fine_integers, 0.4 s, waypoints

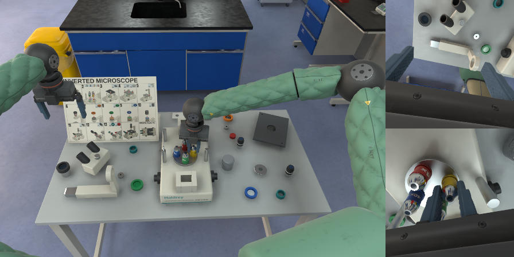R 689 149 119, 0 0 -100, -17 -98 0, 24. L 669 585 338, 0 0 -100, 0 -100 0, 110. Camera -24 206 950, 71 -5 -71, -6 -100 2
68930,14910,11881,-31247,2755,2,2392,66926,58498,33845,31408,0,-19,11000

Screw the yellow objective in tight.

68921,14849,11925,-27346,15540,-33,1786,66928,58543,33833,31414,3,-3,11000
